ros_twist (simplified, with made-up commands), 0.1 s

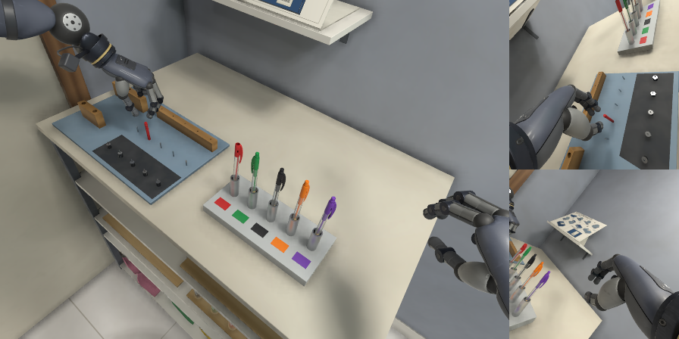R 536 -258 241, 55 49 -68, 50 46 73, 22, tips 15 28 125, 23 66 125, 7 66 126, -10 40 66, -21 39 60. L 548 375 95, 0 0 -100, -71 71 0, 18, tips 15 -30 124, 24 -63 125, 6 -63 125, -9 -41 66, -21 -39 59. Base. Camera 214 -182 553, 58 38 -72, 61 -79 8

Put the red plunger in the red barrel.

right_twist: {linear: {x: 0.000, y: 0.000, z: 0.000}, angular: {x: 0.00, y: 0.00, z: 0.00}}
right_gripper: {position: 0.022}
right_thumb: {thumb_x: 0.000, thumb_y: 0.000, thumb_z: 0.000}
right_index: {index_x: 0.000, index_y: 0.000, index_z: 0.000}
right_middle: {middle_x: 0.000, middle_y: 0.000, middle_z: 0.000}
right_ring: {ring_x: 0.000, ring_y: 0.000, ring_z: 0.000}
right_little: {little_x: 0.000, little_y: 0.000, little_z: 0.000}
left_twist: {linear: {x: -0.022, y: -0.024, z: -0.049}, angular: {x: 0.00, y: 0.00, z: 0.00}}
left_gripper: {position: 0.018}
left_thumb: {thumb_x: 0.000, thumb_y: 0.000, thumb_z: 0.000}
left_index: {index_x: 0.000, index_y: 0.000, index_z: 0.000}
left_middle: {middle_x: 0.000, middle_y: 0.000, middle_z: 0.000}
left_ring: {ring_x: 0.000, ring_y: 0.000, ring_z: 0.000}
left_little: {little_x: 0.000, little_y: 0.000, little_z: 0.000}
cmd_vel: {linear: {x: 0.000, y: 0.000}, angular: {z: 0.00}}
